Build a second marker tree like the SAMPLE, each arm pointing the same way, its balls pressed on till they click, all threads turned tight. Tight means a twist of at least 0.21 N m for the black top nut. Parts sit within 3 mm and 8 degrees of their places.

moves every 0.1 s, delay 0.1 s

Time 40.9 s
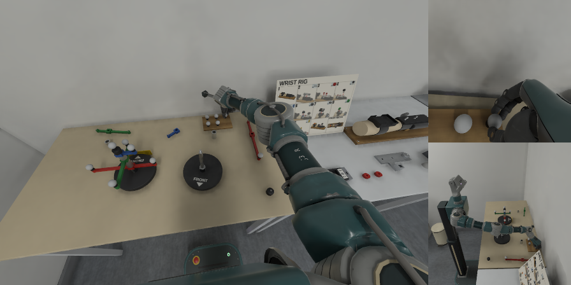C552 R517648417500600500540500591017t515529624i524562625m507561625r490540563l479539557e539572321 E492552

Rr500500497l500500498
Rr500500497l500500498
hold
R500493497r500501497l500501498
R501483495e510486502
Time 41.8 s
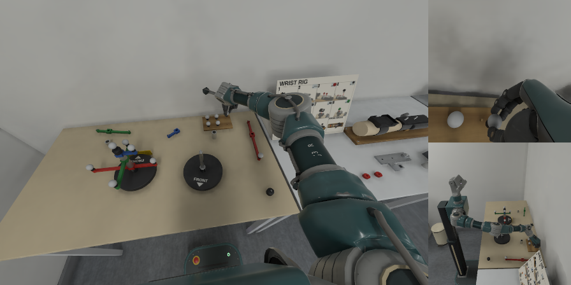C552 R520641413500600501540499591017t515529624i524562626m506560626r490541557l479541552e551564321 E492552

R539486458t503526491i498488496m500488495r500501499
R547488475499499499500t503529489i497487495m500487494e548487482
R550492497r500501499e531493486
R543500518t503528489i497486495e509500495
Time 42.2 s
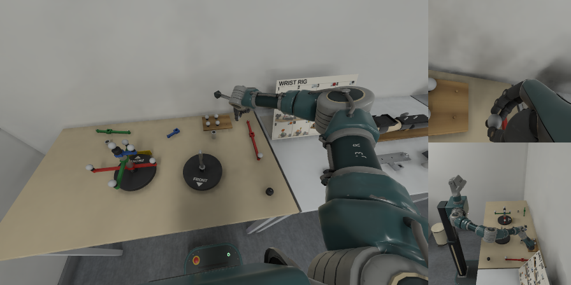C552 R534635398500600501540499592016t516529624i524561625m506560626r490542556l478542551e574557316 E492552

R532507528
R518514523
R509515513500500500500
R503509504
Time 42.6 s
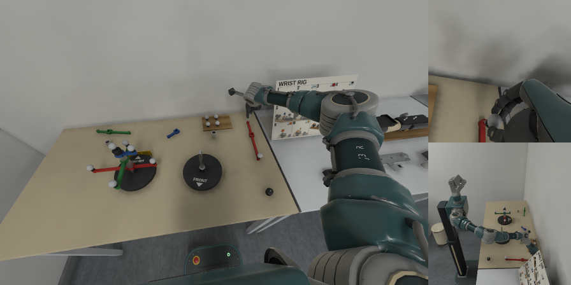C552 R548638407500600500540500592016t516530624i524562625m507560626r490543556l478542551e574559315 E492552

hold
R499499499
hold
hold
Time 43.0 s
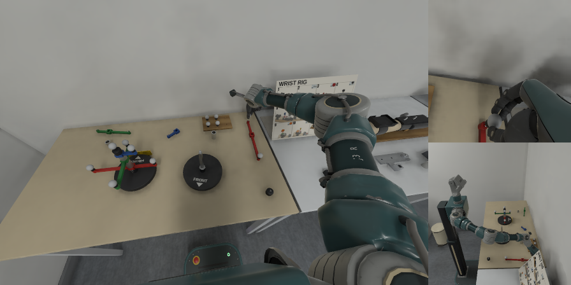C552 R549641408500600500540500592016t516530624i524562625m507560626r490543556l478542551e573561315 E492552

hold
hold
R498499499
hold
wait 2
